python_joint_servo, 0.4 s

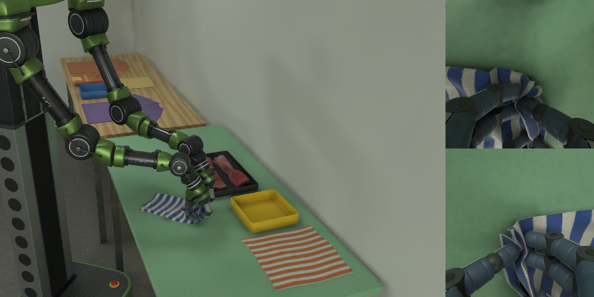R joints -17 24 60 -9 -47 -155, 640 -52 15, -6 11 -99, -100 4 6, 5, tips 0 -9 140, 12 13 143, -12 12 143. L joints -18 22 63 0 -47 -171, 630 26 26, -6 -9 -99, 98 -20 -4, 0, tips 0 6 142, 12 -5 144, -12 -6 144. Torso joints 755. Base. Camera 1128 -1476 1014, -24 87 -43, 96 28 3
right.servo_j([-0.288, 0.411, 1.047, -0.160, -0.827, -2.698])
right.gripper.move(0.005)
right.move_thumb(0.000, -0.009, 0.140)
right.move_index(0.012, 0.013, 0.143)
right.move_middle(-0.012, 0.012, 0.143)
left.servo_j([-0.318, 0.392, 1.104, 0.001, -0.827, -2.984])
left.gripper.move(0.000)
left.move_thumb(0.000, 0.006, 0.142)
left.move_index(0.012, -0.005, 0.144)
left.move_middle(-0.012, -0.006, 0.144)
torso.move(0.755)
base.move(0.000, 0.000, 0.000)

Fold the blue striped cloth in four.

right.servo_j([-0.288, 0.410, 1.042, -0.145, -0.839, -2.709])
right.gripper.move(0.007)
right.move_thumb(0.000, -0.012, 0.143)
right.move_index(0.012, 0.013, 0.145)
right.move_middle(-0.012, 0.012, 0.145)
left.servo_j([-0.318, 0.391, 1.105, 0.001, -0.828, -2.984])
left.move_thumb(0.000, -0.007, 0.135)
left.move_index(0.012, 0.004, 0.140)
left.move_middle(-0.012, 0.005, 0.139)
